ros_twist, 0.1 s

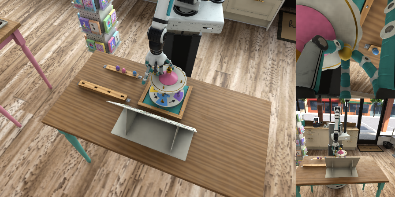R 436 -132 191, 0 0 -100, -77 -64 1, 22, tips 0 -19 146, 96 -31 142, 11 15 146, -12 16 146, -90 -29 145. Base. Camera 1189 -73 1061, -55 -7 -83, -13 99 -1

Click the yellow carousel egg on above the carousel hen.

twist: {linear: {x: 0.000, y: 0.000, z: 0.000}, angular: {x: 0.00, y: 0.00, z: 0.00}}
gripper: {position: 0.022}
thumb: {thumb_x: 0.000, thumb_y: -0.014, thumb_z: -0.002}
index: {index_x: 0.000, index_y: 0.000, index_z: 0.000}
middle: {middle_x: 0.000, middle_y: 0.000, middle_z: 0.000}
ring: {ring_x: -0.001, ring_y: 0.018, ring_z: -0.005}
little: {little_x: 0.000, little_y: 0.000, little_z: 0.000}
cmd_vel: {linear: {x: 0.000, y: 0.000}, angular: {z: 0.00}}
